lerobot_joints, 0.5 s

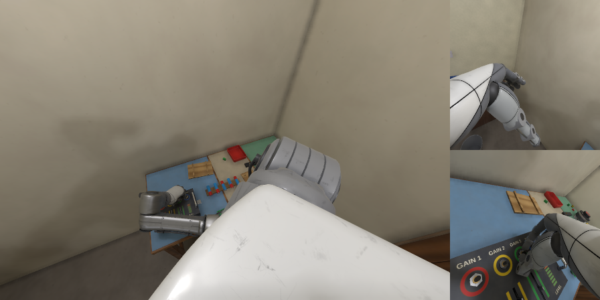R joints 8 0 -25 85 -30 -107 111, 490 -226 47, 0 0 -100, 2 -100 0, 1, tips 17 38 123, 20 61 124, 7 48 68, -12 47 60. L joints -21 79 95 122 -75 98 -105, 281 418 756, 50 -55 -67, -80 -60 -11, 104, tips 9 10 133, 25 -112 135, 7 -113 135, -11 -113 131. Torso joints 907. Base. Head -58 47. Camera 94 -64 823, 36 -57 -74, -84 -54 0
{"right_j1.pos": 8.2, "right_j2.pos": 0.1, "right_j3.pos": -25.4, "right_j4.pos": 84.6, "right_j5.pos": -30.4, "right_j6.pos": -107.1, "right_j7.pos": 111.0, "right_grip.pos": 1, "right_thumb_x.pos": 17.4, "right_thumb_y.pos": 37.5, "right_thumb_z.pos": 123.2, "right_index_x.pos": 19.6, "right_index_y.pos": 61.5, "right_index_z.pos": 124.1, "right_middle_x.pos": 7.4, "right_middle_y.pos": 48.5, "right_middle_z.pos": 67.9, "right_ring_x.pos": -11.6, "right_ring_y.pos": 46.9, "right_ring_z.pos": 60.3, "left_j1.pos": -20.8, "left_j2.pos": 78.9, "left_j3.pos": 94.7, "left_j4.pos": 121.9, "left_j5.pos": -74.7, "left_j6.pos": 97.8, "left_j7.pos": -105.1, "left_grip.pos": 100, "left_thumb_x.pos": 8.8, "left_thumb_y.pos": 9.9, "left_thumb_z.pos": 133.1, "left_index_x.pos": 24.9, "left_index_y.pos": -112.5, "left_index_z.pos": 134.8, "left_middle_x.pos": 6.5, "left_middle_y.pos": -112.5, "left_middle_z.pos": 135.3, "left_ring_x.pos": -11.3, "left_ring_y.pos": -113.1, "left_ring_z.pos": 131.3, "t1.pos": 906.9, "forward.pos": 0.0, "left.pos": 0.0, "turn_left.pos": 0.0, "pan.pos": -57.5, "tilt.pos": 47.4}

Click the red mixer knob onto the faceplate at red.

{"right_j1.pos": 9.2, "right_j2.pos": 0.5, "right_j3.pos": -25.5, "right_j4.pos": 90.8, "right_j5.pos": -30.8, "right_j6.pos": -113.3, "right_j7.pos": 107.8, "right_grip.pos": 9, "right_thumb_x.pos": 16.3, "right_thumb_y.pos": 32.0, "right_thumb_z.pos": 122.2, "right_index_x.pos": 17.8, "right_index_y.pos": 68.7, "right_index_z.pos": 124.0, "right_middle_x.pos": 6.9, "right_middle_y.pos": 46.3, "right_middle_z.pos": 76.5, "right_ring_x.pos": -11.5, "right_ring_y.pos": 45.6, "right_ring_z.pos": 66.2, "left_j1.pos": -20.8, "left_j2.pos": 78.9, "left_j3.pos": 94.8, "left_j4.pos": 121.9, "left_j5.pos": -74.7, "left_j6.pos": 97.9, "left_j7.pos": -105.1, "left_grip.pos": 100, "left_thumb_x.pos": 8.8, "left_thumb_y.pos": 9.9, "left_thumb_z.pos": 133.1, "left_index_x.pos": 24.9, "left_index_y.pos": -112.5, "left_index_z.pos": 134.8, "left_middle_x.pos": 6.5, "left_middle_y.pos": -112.5, "left_middle_z.pos": 135.3, "left_ring_x.pos": -11.3, "left_ring_y.pos": -113.1, "left_ring_z.pos": 131.3, "t1.pos": 906.8, "forward.pos": 0.0, "left.pos": 0.0, "turn_left.pos": 0.0, "pan.pos": -57.5, "tilt.pos": 47.4}
